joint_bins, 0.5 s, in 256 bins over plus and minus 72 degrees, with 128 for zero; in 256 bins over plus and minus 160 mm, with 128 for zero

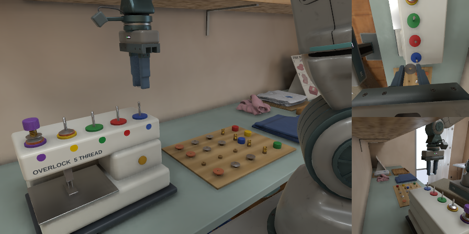R joints -36 12 -29 107 7 63 90, 489 83 303, 0 0 -100, 100 8 1, 29. Torso joints 537. Base. Camera -44 329 418, 79 -51 -34, -55 -83 -2

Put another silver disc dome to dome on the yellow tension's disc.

114 138 137 113 130 132 151 46 128 128 128 128
